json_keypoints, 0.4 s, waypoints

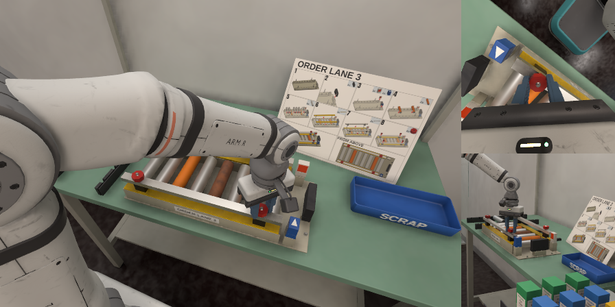R 397 -191 106, 0 0 -100, -71 71 0, 29. Base. Camera 68 -235 616, 66 25 -71, 36 -93 1
{"arm": {"points": [397.4, -190.4, 225.6, 414.7, -208.0, 105.7, 380.2, -173.7, 105.5]}, "base": [0.0, 0.0, 0.000]}

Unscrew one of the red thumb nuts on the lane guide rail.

{"arm": {"points": [397.4, -189.9, 225.8, 407.7, -188.8, 105.9, 387.9, -191.5, 105.8]}, "base": [-0.2, -0.1, -0.001]}
